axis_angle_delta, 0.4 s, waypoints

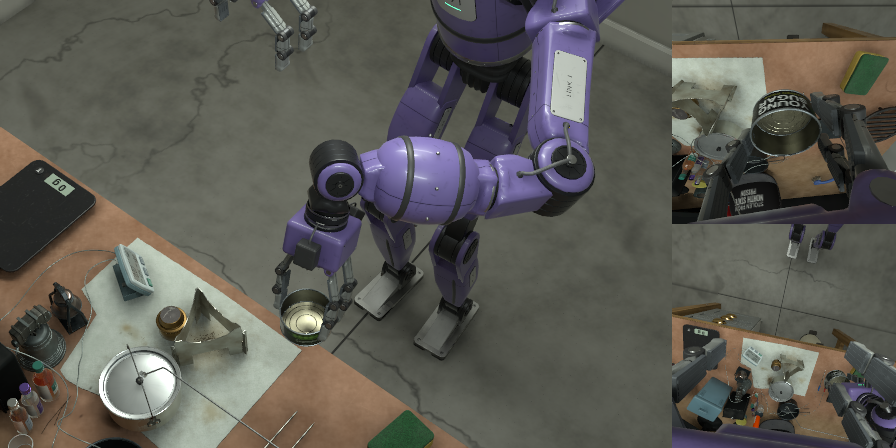R 514 -88 467, 0 0 -100, 0 100 0, 128. L 714 165 202, 36 8 -93, -20 98 0, 76. Camera 1345 661 1492, -49 -35 -80, -61 79 3

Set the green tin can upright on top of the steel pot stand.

right position: 0.0 0.0 0.1; rotation: 0.82 -0.54 -0.18 0.1; gripper: 12.8
left position: 4.9 -14.3 -4.1; rotation: 0.00 -0.04 1.00 12.4; gripper: 6.7
